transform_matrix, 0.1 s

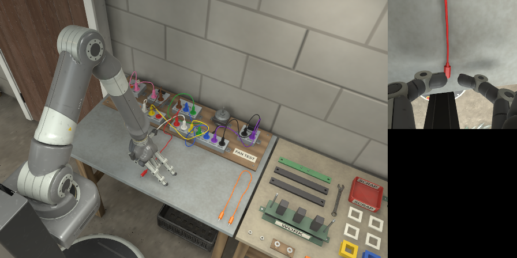R 438 -73 49, -1 -10 -99, -10 -99 10, 17, tips 0 -21 157, 30 125 157, 0 19 160, -30 124 157. Base. Camera -219 -559 1289, 59 25 -77, 46 -89 6
matrix: 0.995 -0.104 -0.006 0.438 -0.104 -0.989 -0.101 -0.073 0.005 0.101 -0.995 0.049; gripper: 0.017; thumb: 0.000 -0.021 0.157; index: 0.030 0.125 0.157; middle: 0.000 0.019 0.160; ring: -0.030 0.124 0.157
base: 0.000 0.000 0.000

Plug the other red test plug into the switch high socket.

matrix: 0.995 -0.098 -0.005 0.435 -0.099 -0.990 -0.100 -0.075 0.004 0.100 -0.995 0.031; thumb: 0.000 -0.022 0.157; ring: -0.030 0.125 0.157
